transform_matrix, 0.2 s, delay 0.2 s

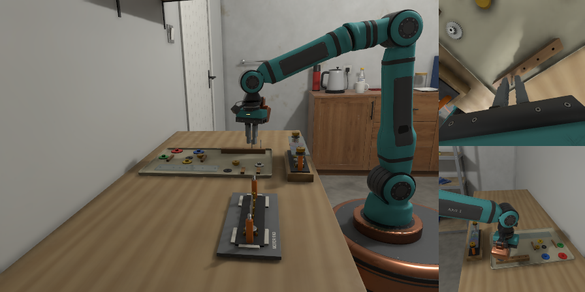R 626 -45 854, 0 0 -100, 76 -65 0, 14. Camera 871 1058 1160, -10 -96 -27, -99 12 -5
matrix: 0.651 0.759 0.000 0.626 0.759 -0.651 0.001 -0.045 0.001 0.000 -1.000 0.854; gripper: 0.014

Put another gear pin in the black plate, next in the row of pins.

matrix: 0.651 0.759 0.000 0.625 0.759 -0.651 0.001 -0.045 0.001 0.000 -1.000 0.854; gripper: 0.000
